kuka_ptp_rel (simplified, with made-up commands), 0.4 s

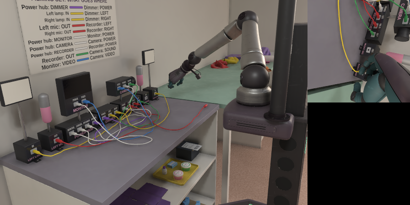R joints 67 49 49 95 -23 14 -95, 599 -282 105, 44 -54 -72, 57 79 -25, 10, tips 17 29 107, 18 65 108, 6 43 75, -10 40 66, -21 39 60. Torso joints 621. Base. Camera -189 1163 519, 53 -80 -30, -84 -54 -5

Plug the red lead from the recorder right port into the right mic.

PTP_REL {A1 -6.88, A2 -10.69, A3 -12.96, A4 11.53, A5 8.66, A6 -14.06, A7 12.05}
GRIP(10.5)
